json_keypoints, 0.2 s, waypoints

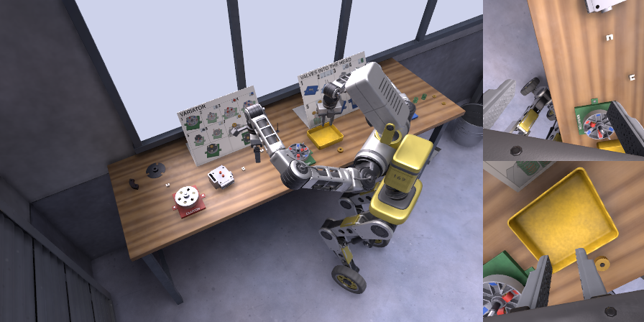R 361 -137 126, 0 1 -100, -76 -65 -1, 30. L 471 308 285, 0 0 -100, 61 -80 0, 110. Base. Camera -127 1060 1371, 44 -47 -77, -80 -59 -9
{"right": {"points": [360.5, -138.1, 245.8, 379.8, -121.3, 125.9, 341.7, -153.5, 125.6]}, "left": {"points": [471.5, 308.0, 405.3, 510.6, 256.2, 285.3, 431.9, 359.6, 285.4]}, "base": [0.0, 0.0, 0.000]}

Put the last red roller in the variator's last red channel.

{"right": {"points": [350.1, -198.2, 245.8, 367.8, -181.7, 125.6, 331.1, -215.5, 125.9]}, "left": {"points": [471.5, 307.7, 405.4, 510.6, 256.0, 285.4, 431.9, 359.5, 285.5]}, "base": [0.0, -0.1, 0.000]}
